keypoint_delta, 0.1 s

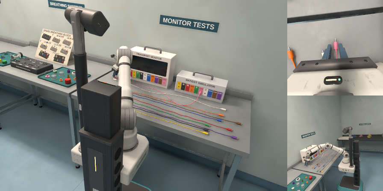R -195 707 1659, -30 90 32, 51 -13 85, 25. Base. Camera 1557, 3 47 88, 100 -7 0

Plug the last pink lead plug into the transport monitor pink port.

R500507500499500499499501499 B500500500
